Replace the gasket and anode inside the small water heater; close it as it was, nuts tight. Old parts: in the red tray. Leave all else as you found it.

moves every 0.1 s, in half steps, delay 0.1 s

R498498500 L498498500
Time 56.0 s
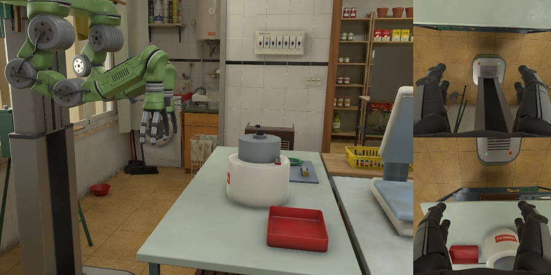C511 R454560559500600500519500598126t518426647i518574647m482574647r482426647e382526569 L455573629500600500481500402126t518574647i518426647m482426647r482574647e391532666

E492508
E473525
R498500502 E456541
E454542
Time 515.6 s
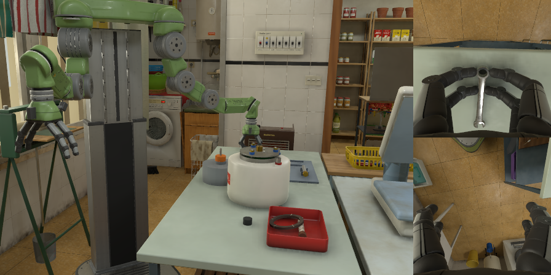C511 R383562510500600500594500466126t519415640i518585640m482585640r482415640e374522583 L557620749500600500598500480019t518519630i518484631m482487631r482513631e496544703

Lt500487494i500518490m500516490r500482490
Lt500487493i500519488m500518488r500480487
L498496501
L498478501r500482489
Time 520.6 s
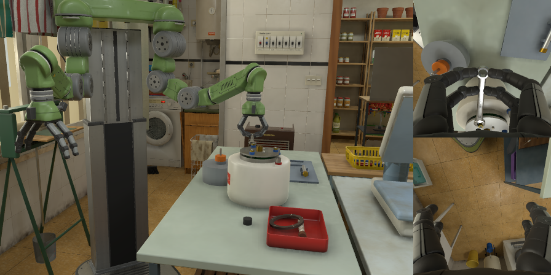C511 R383562509500600500594500466126t519415640i518585640m482585640r482415640e374522583 L542574622499600497600500493013t518515630i518486630m482488630r482511630e479539660

L465498501500474500500
L460498498500470500500
L457498495500468500500
L459498492498468501500
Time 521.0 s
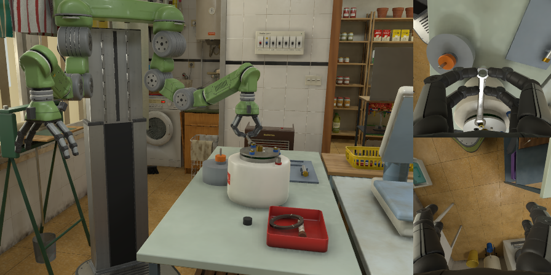C511 R383562509500600500594500466126t519415640i518585640m482585640r482415640e374522583 L535574622501600496599500512014t520515629i518486630m482488630r482511630e473541662

L465500493500472500500
L473500493501478502500
L482498494501484502500
L491498496
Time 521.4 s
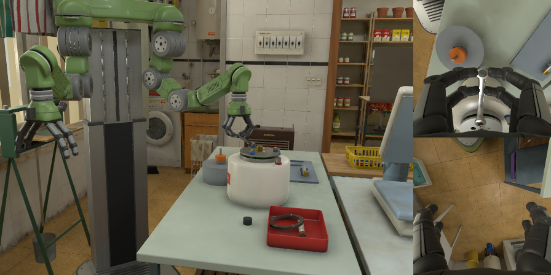C511 R382562509500600500594500466126t519415640i518585640m482585640r482415640e374522583 L528574620501600497595500531014t520515629i518486630m482488630r482511630e469542663

L499500496
L505498495498500501500
L505498495
L505500495
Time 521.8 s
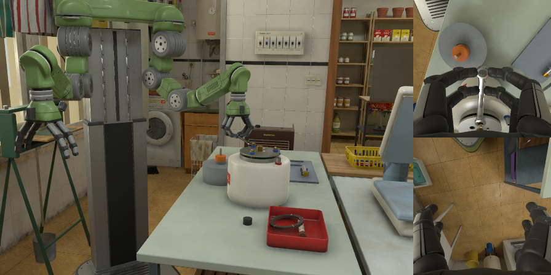C511 R383562509500600500594500466126t519415640i518585640m482585640r482415640e374522583 L528574619501600496594500533014t520515629i518486630m482488630r482511630e470542662

L505500497
L504498499
hold
hold
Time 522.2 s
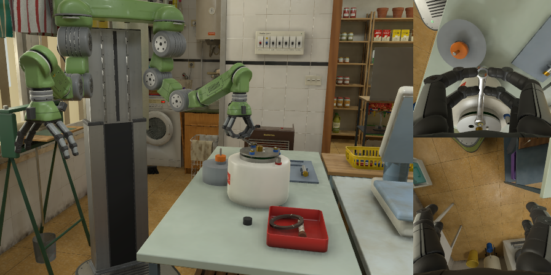C511 R383562509500600500594500466126t519415640i518585640m482585640r482415640e374522583 L529574618501600496594501533014t520515629i518486630m482488630r482511630e471542661

L512498505499510498500
L527498509499522498500
L540498510500534500500
L548498510500540500500
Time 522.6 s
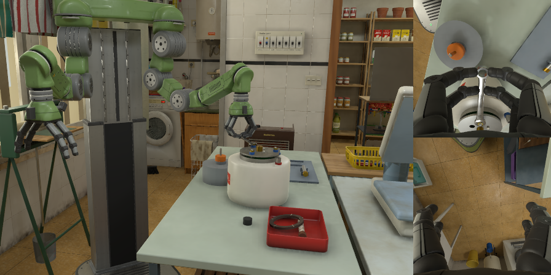C511 R382562509500600500594500466126t519415640i518585640m482585640r482415640e374522583 L533574618501600496598500522014t520515629i518486630m482488630r482511630e474540660

L551498505499542498500
L550498501499542498500
L551498497499542498500
L548498493499540498500
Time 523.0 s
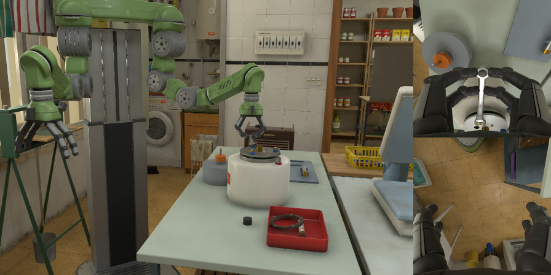C511 R382562509500600500594500466126t519415640i518585640m482585640r482415640e374522583 L543574619499600496600501491014t520515629i518486630m482488630r482511630e482537657

L540498494499534498500t499488493m501517490r501483490
L530498494499526498500i501520486m501517489r501483489
L517498495499514498500
hold
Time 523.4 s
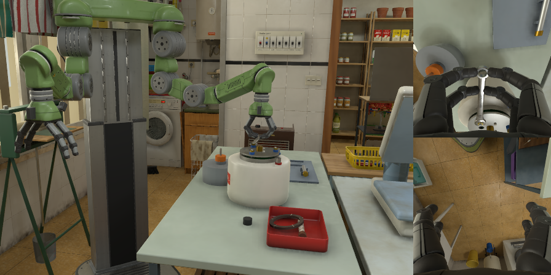C511 R383562509500600500594500466126t519415640i518585640m482585640r482415640e374522583 L551575617498600496595500468013t519515630i518486630m482488630r482511630e488535655

Le494464502
Le495464503
hold
hold
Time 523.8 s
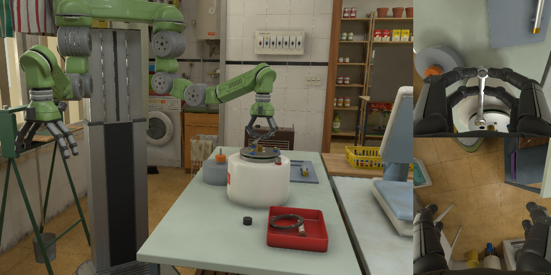C511 R382562509500600500594500466126t519415640i518585640m482585640r482415640e374522583 L551574617499600496594500467013t519515630i518486630m482488630r482511630e488535655

L512498497500510500500
L526498489500522500500
L537498482500534500500
L543498476500540500500
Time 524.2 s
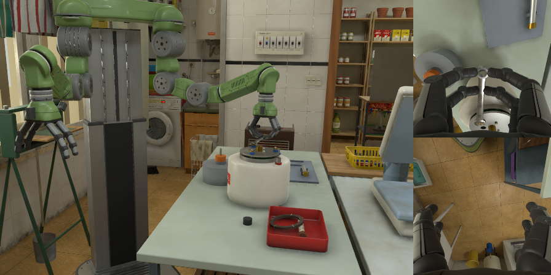C511 R382562510500600500594500466126t519415640i518585640m482585640r482415640e374522583 L556574615498600497588500453013t519515630i518486630m482488630r482511630e492533653

L544498470499542498500
L541498466498544499500i501520486m501517490r501483490
L538498463498544499500
L535498462499544498500
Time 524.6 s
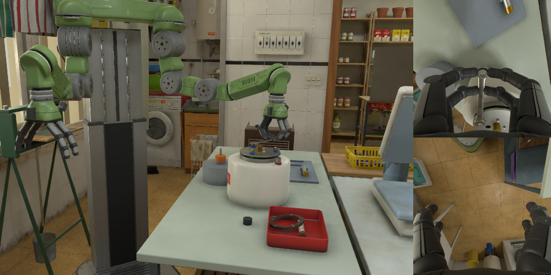C511 R383562510500600500594500466126t519415640i518585640m482585640r482415640e374522583 L565575609497600497569500427013t519515630i518485630m482488630r482510630e501528647

L530496459499544498500i501521486m501517490r501483490
L528496457499542498500i501521486m501517489r501483489
L523498461499536498500i501520486m501517489r501483489
L517498469498528499500i501521486m501517489r501483489
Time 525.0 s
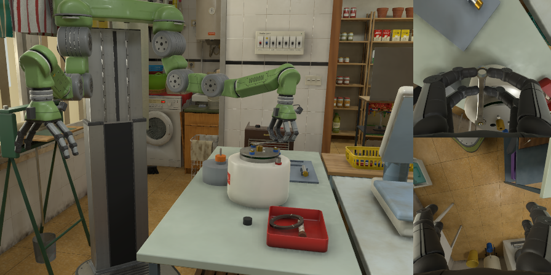C511 R382562510500600500594500466126t519415640i518585640m482585640r482415640e374522583 L570575601496600499547501412013t519514630i518485630m482488630r482510630e506523642

L509496481498516499500i501521486m501517489r501483489
Li501521486m501517489r501483489
Li501521486m501517489r501483489
L501498498i501521486m501517489r501483489
L503498495i501521486m501517489r501483489
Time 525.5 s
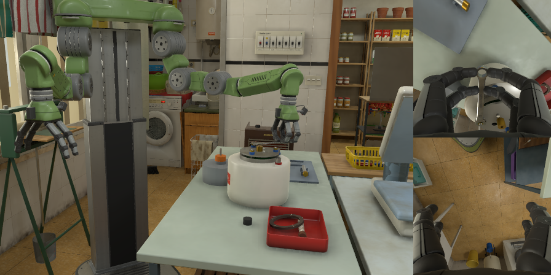C511 R382562510500600500594500466126t519415640i518585640m482585640r482415640e374522583 L571574598496600498538500407013t519514630i518485630m482488630r482510630e508521640

L505496486499510498500i501521486m501517489r501483489
L508496475499520498500i501521486m501517489r501483489
L508498469500524500500i501521486m501517489r501483489e519490476
L508496467500526500500i501521486m501517490r501483490e518488474
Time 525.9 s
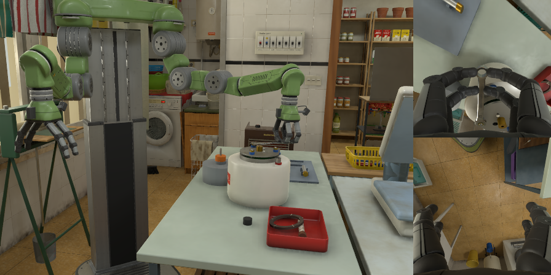C511 R382562510500600500594500466126t519415640i518585640m482585640r482415640e374522583 L572574595496600499527500404013t519514630i518485630m482488630r482510630e510520637

L508496467500526500500i501521486m501518489r501483489e517482477
L505496465498526499500i501521486m501517489r501483489e514478476
L503496466498524499500i501521486m502518489r502483489
L502496470499522498500i501521486m502518489r502483489
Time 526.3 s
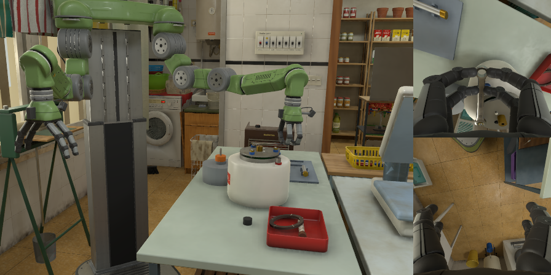C511 R382562510500600500594500466126t519415640i518585640m482585640r482415640e374523583 L573574589496600500510500400013t519514630i518485630m482488630r482510630e513516633

L501496479499514498500t499490493i501521486m502518489r502483489
Li502521486m502518489r502483489
Li502521486m502518489r502483489
Li502521486m502518489r502483489
Li501521486m502518489r502483489
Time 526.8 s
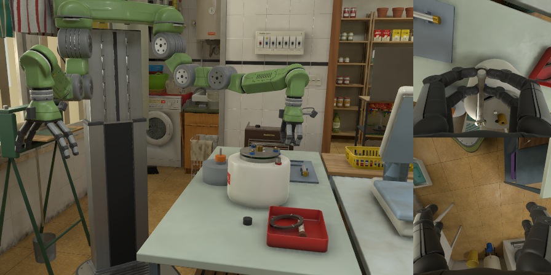C511 R383562510500600500594500466126t519415640i518585640m482585640r482415640e374523583 L574574587497600500504500400014t517514629i518484630m482488630r482510630e513515632

L499498502500494500500i501521486m502518489r502483489
L499498513500486500500i501521486m502518489r502483489
L503498518500484500500i501522485m501518489r501483489
L507496519500486500500i501521485m501518489r501483489
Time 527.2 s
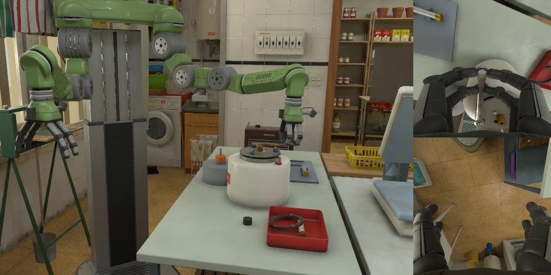C511 R383562509500600500594500466126t519415640i518585640m482585640r482415640e374523583 L574574588496600500510500400013t517515630i518485630m482488630r482510630e513516632

L518494520i501521485m501518489r501483489
L523492517i501520486m501518489r501483489
L520482513500498500500i501520486m501518489r501483489
L515472508i501520486m501518489r501483489
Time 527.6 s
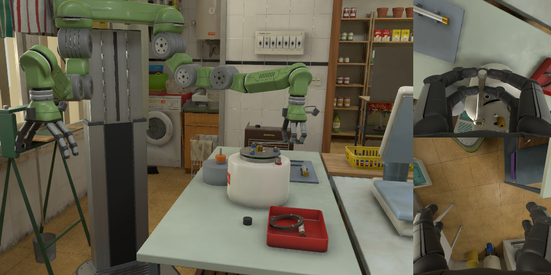C511 R383562509500600500594500466126t519415640i518585640m482585640r482415640e374523583 L578572592496600499514500401014t517515629i518486630m482488630r482510630e515514634

L506478507i501520486m501518489r501483489
Li501520486m501518489r501483489
hold
hold
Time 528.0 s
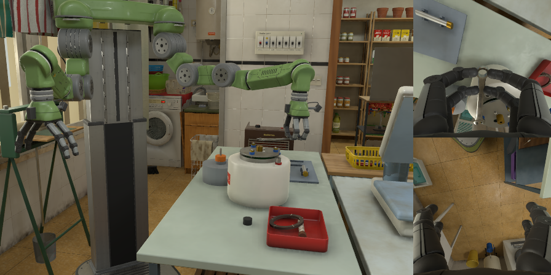C511 R383562509500600500594500466126t519415640i518585640m482585640r482415640e374523583 L579570592497600499515500401014t517515629i518486630m482488630r482510630e516512634

L482498494500486500500
L463498487498472501500
L443498480498458501500
L431496475501448502500
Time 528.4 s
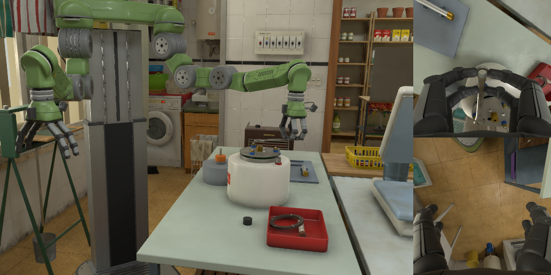C511 R383562509500600500594500466126t519415640i518585640m482585640r482415640e374523583 L573570590497600498533499406014t517515629i518486630m482488630r482510630e511517634

L421496475501440502500
L415498475501434502500
L413500478501432502500
L414498481499430502500
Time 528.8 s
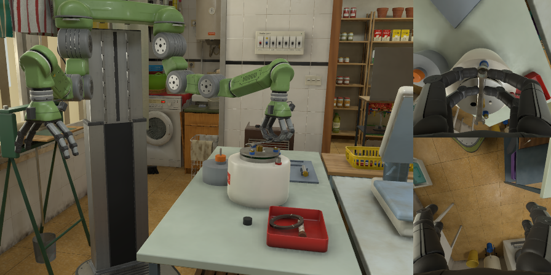C511 R383562509500600500594500466126t519415640i518585640m482585640r482415640e374523583 L556570584498600497572499431014t517515629i518486630m482488630r482510630e500526635

L415498485499430502500
L414498490501432502500
L415498492501432502500
L416500495499432502500
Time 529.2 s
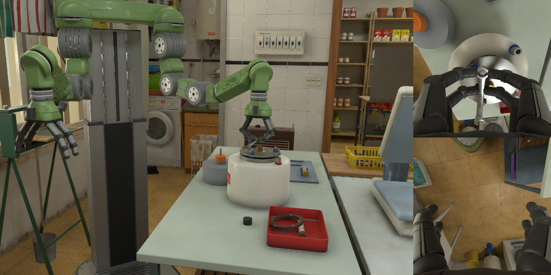C511 R383562509500600500594500466126t519415640i518585640m482585640r482415640e374523583 L540570581500600495595499469014t517515629i518486630m482488630r482510630e491532637

L418500497499432502500
L419500501501432502500
L421498505501430502500
L421500507499430502500
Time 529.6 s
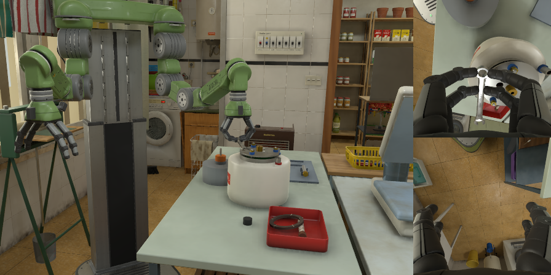C511 R382562509500600500594500466126t519415640i518585640m482585640r482415640e374523583 L521570581502600495596499527014t517515629i518486630m482488630r482510630e478539641

L424500510499432502500
L427500513501434502500
L436498515501440502500
L446502514501448502500
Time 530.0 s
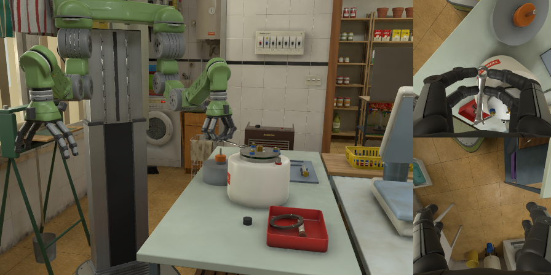C511 R382562509500600500594500466126t519415640i518585640m482585640r482415640e374523583 L505570583504600496573500568014t517515629i518486630m482488630r482510630e469539647

L463510510501462502500
L477518508501478502500
L491514505499490502500
hold
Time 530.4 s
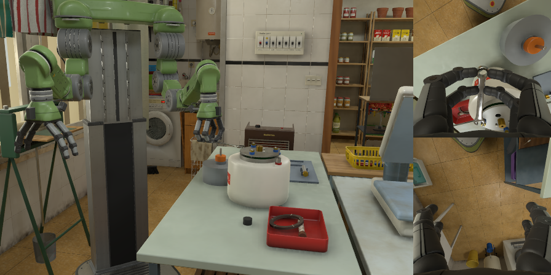C511 R382562509500600500594500466126t519415640i518585640m482585640r482415640e374523583 L500572584504600497558500581014t517515629i518486630m482488630r482510630e466541650

hold
hold
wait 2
L511504501499502498500
L520508499501504498500
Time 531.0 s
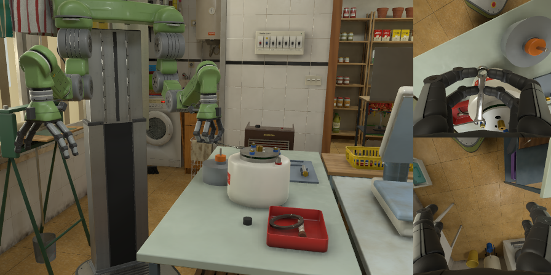C511 R382562509500600500594500466126t519415640i518585640m482585640r482415640e374523583 L500573584504600497558501581014t517515629i518486630m482488630r482510630e467542650

L522508498499504498500e508500490
L518504497e505498495
L512502499e505496495
L508500498e502496493
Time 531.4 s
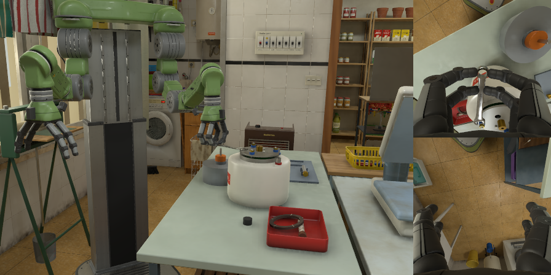C511 R383562509500600500594500466126t519415640i518585640m482585640r482415640e374522583 L504574583504600497560500580014t517515629i518486630m482488630r482510630e468541648

Re501502498 L506498500e503492495
L506498498499498498500
L498498494499494498500
L493498488500488500500
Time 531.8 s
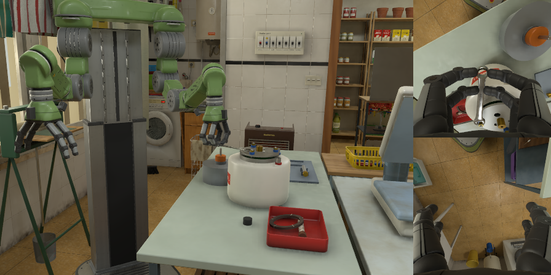C511 R382562509500600500594500466126t519415640i518585640m482585640r482415640e374523583 L506574583505600497559500580014t517515629i518486630m482488630r482510630e468540648

L486498479500480500500
L484498471499474498500
L483498467498470499500
L484496463498468501500
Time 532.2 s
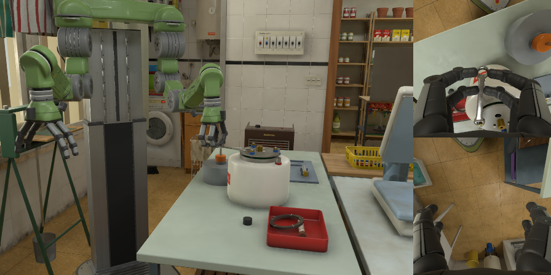C511 R382562509500600500594500466126t519415640i518585640m482585640r482415640e374523583 L503574577506600498546499589014t517515629i518486630m482488630r482510630e469541643

L486496464498470501500
L489498468498472501500
L493498475498478501500
L495498483500486500500
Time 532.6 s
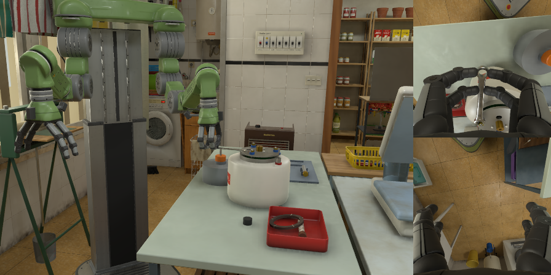C511 R382562509500600500594500466126t519415640i518585640m482585640r482415640e374523583 L500574570506600499527500596014t517515629i518486630m482488630r482510630e470541638

L500498494500494500500t501489494i500520487m500518488r500482488
L504498499
L509498504
L512498505
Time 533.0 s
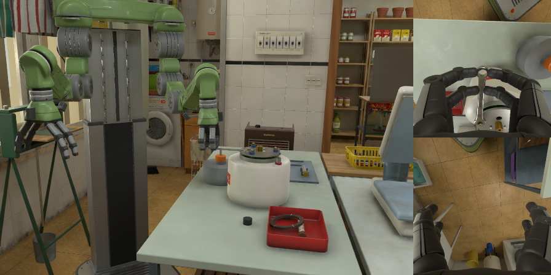C511 R382562509500600500594500466126t519415640i518585640m482585640r482415640e374523583 L500574568506600499520500598013t518515630i518486630m482488630r482510630e470540635

L509498504
L507498504
hold
hold
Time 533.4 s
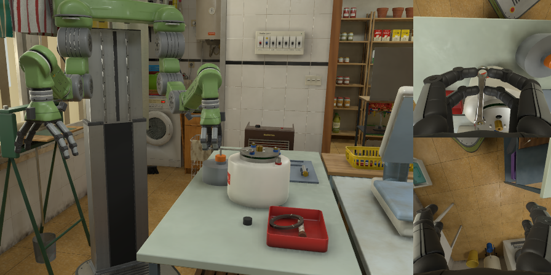C511 R382562509500600500594500466126t519415640i518585640m482585640r482415640e374523583 L503574568506600499520500598013t518515630i518486630m482488630r482510630e471540635

hold
hold
hold
L501498504
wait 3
L504498515499510498500
L510498530500522500500
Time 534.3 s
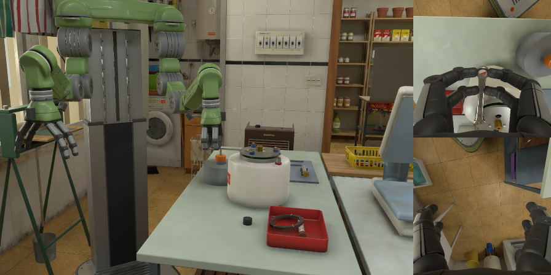C511 R382562509500600500594500466126t519415640i518585640m482585640r482415640e374523583 L503574568506600499521500598013t518515630i518486630m482488630r482510630e471540635

L515498541500534500500
L519498547500540500500
L523500548500542500500
L527500547502542499500
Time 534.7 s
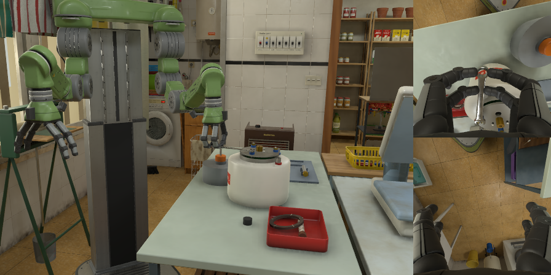C511 R382562509500600500594500466126t519415640i518585640m482585640r482415640e374523583 L505574575505600497542500591013t518515630i518486630m482488630r482510630e470541641

L530498544502542499500
L534498541500540500500
L530500533499534498500
L523498525499526498500
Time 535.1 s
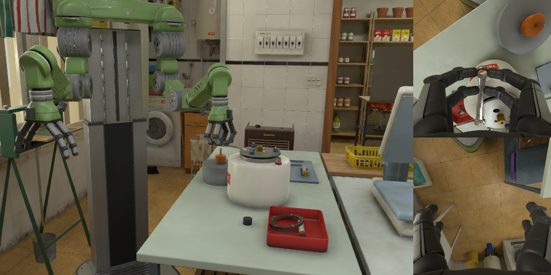C511 R382562509500600500594500466126t519415640i518585640m482585640r482415640e374523583 L511574584504600496568500574013t518515630i518486630m482488630r482510630e471540648

L514498515502514499500
Le498476507
Re501502498 L501498504500500500500e497480505
hold
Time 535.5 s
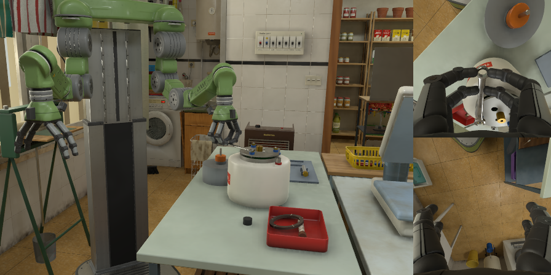C511 R382562509500600500594500466126t519415640i518585640m482585640r482415640e374523583 L514574587504600496577499564013t518515630i518486630m482488630r482510630e471537650

L501500504
hold
L501498504499500498500
L511498510500510500500
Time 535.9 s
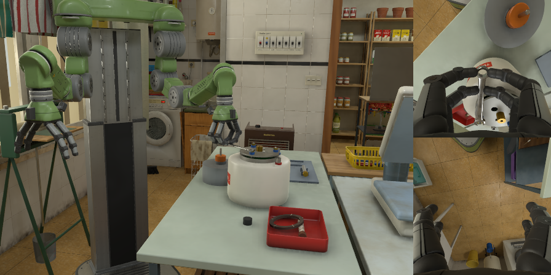C511 R382562509500600500594500466126t519415640i518585640m482585640r482415640e374523583 L514574587504600496577500564013t518515630i518486630m482488630r482510630e471537650

L521500517500520500500
L533498522500530500500
L540498525500536500500
L537498521500532500500
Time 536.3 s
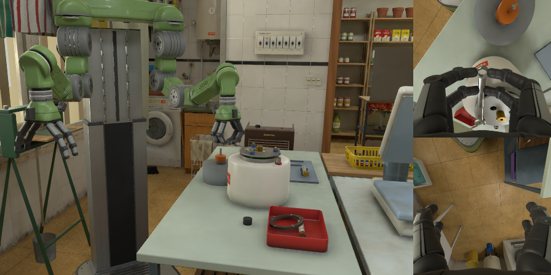C511 R382562509500600500594500466126t519415640i518585640m482585640r482415640e374523583 L519574590503600496587500550013t518515630i518485630m482488630r482510630e473535651

L529500515499524498500
L517498510499514498500
L508498506
hold
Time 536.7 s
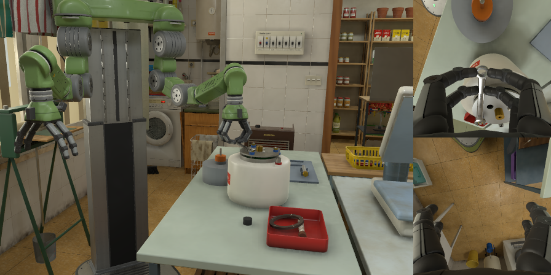C511 R382562509500600500594500466126t519415640i518585640m482585640r482415640e374523583 L524574592503600495593499536013t518515630i518485630m482488630r482510630e474534651

hold
L494498500500492500500
L487498497500484500500
L482498501500484500500
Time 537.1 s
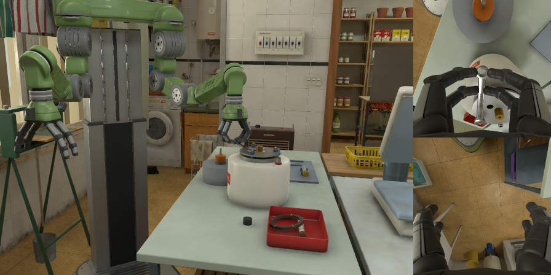C511 R382562509500600500594500466126t519415640i518585640m482585640r482415640e374523583 L523574592503600495591499541013t518515630i518486630m482488630r482510630e473535651

L479498506498488501500
L479496514
L480492520500496500500
L485480521
